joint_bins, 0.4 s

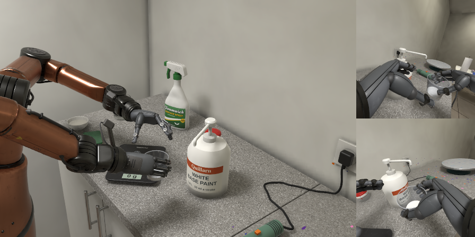R joints -45 80 21 84 -6 -23 35, 269 467 1028, -41 73 -55, 87 50 1, 58, tips 13 5 104, 18 75 106, 3 75 105, -11 71 102. L joints -23 -84 -90 126 -9 19 -33, 194 504 1057, 81 -42 -42, -53 -82 -20, 81, tips 12 11 103, 18 -87 105, 4 -90 106, -11 -90 102. Torso joints 217. Camera 961 21 1575, -71 54 -45, 60 80 1

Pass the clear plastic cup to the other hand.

128 128 128 128 128 128 128 135 128 128 128 128 128 128 128 128 128 128 128 128 117 129 111 132 171 113 76 255 128 128 128 128 128 128 128 128 128 128 128 128 128
